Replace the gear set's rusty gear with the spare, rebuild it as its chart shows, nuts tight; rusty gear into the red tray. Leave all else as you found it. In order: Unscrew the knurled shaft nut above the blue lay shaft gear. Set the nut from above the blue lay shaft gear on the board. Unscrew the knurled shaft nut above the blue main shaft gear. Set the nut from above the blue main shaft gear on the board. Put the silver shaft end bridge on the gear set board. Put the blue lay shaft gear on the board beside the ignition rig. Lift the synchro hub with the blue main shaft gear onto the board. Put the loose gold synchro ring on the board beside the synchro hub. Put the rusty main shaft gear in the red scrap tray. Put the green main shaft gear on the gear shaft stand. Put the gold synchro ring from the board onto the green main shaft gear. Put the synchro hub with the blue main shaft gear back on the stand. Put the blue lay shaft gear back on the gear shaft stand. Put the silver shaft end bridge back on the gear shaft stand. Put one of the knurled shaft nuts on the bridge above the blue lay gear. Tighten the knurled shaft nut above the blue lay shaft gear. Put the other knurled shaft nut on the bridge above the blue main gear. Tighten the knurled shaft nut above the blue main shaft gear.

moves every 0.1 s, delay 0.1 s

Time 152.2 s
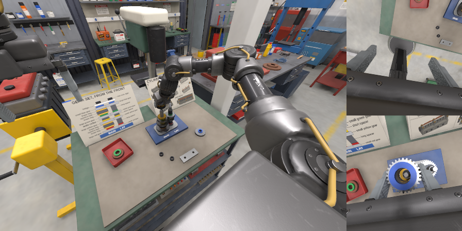C543 R481618401473587541583500556058e559543364 L432545303500600500582500558110e431467231 E465543

hold
R500507499
R500516498
R501520498
R500517498
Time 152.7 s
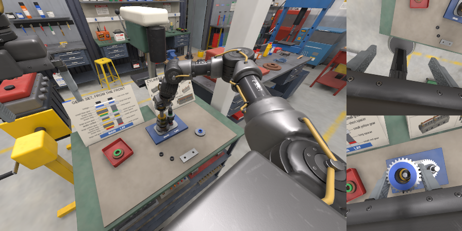C543 R481623401473587541583500556058e559545365 L432545303500600500582500558110e431467231 E465543

R500513499
R500510498
hold
R500500499
hold
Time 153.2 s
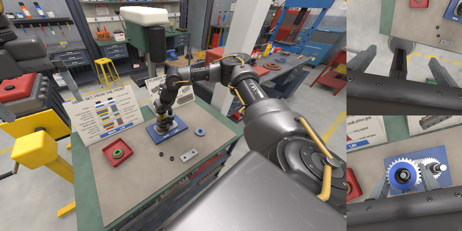C543 R481629401472587541583500556058e558549365 L432545303500600500582500558110e431467231 E465543

hold
R500505499
R500513499
R500518499
R500518499
R500514499
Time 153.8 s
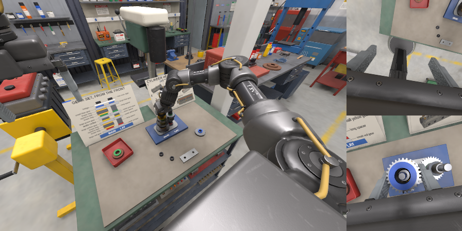C543 R481634401473587541583500556058e558553365 L432545303500600500582500558110e431467231 E465543

R500509499
hold
R500499499
hold
hold
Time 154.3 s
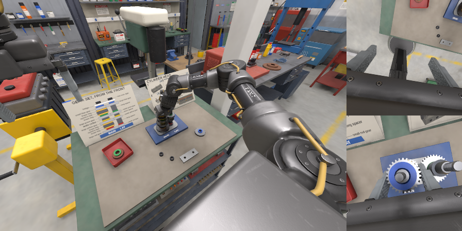C543 R481639401472587542583500556058e557556365 L432545303500600500582500558110e431467231 E465543

R500501499500500500510
R500501499500500500507
hold
hold
R502498497
R506494492
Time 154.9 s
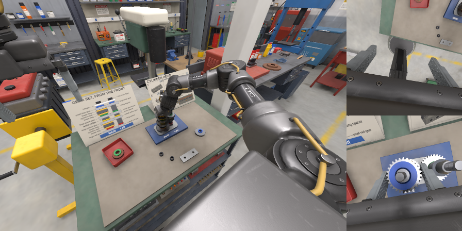C543 R481639401472587542583500556065e557556365 L432545303500600500582500558110e431468231 E465543

R511488484
R517484474
R524483470e524487497
R529487471e528488495
R536497482500500500483
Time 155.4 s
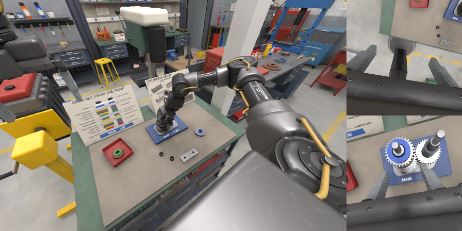C543 R489633390472586542583500556065e565552365 L432545303500600500582500558110e431467231 E465543

R545511495
R553522506
R559527511
R562528512
R563528511e552509473
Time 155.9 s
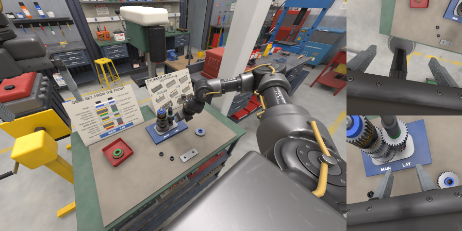C543 R514640390472587542583500556048e588555358 L432545303500600500582500558110e431467230 E465543

R562527511e547507472
R560526512
R553531510
R541537508
R525537505
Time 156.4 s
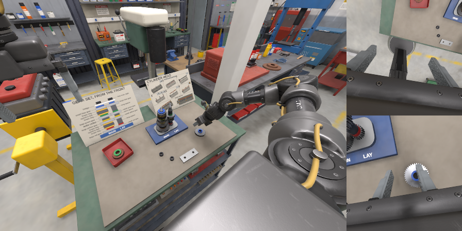C543 R543656396472587542583500556048e610561346 L432545303500600500582500558110e430468231 E465543

R511531502
R502521500
hold
hold
R500499499
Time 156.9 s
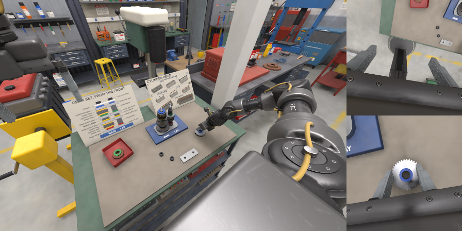C543 R548667397472587542583500556048e610565345 L432546303500600500582500558110e431468231 E465543

hold
hold
hold
R500509500
R500516499
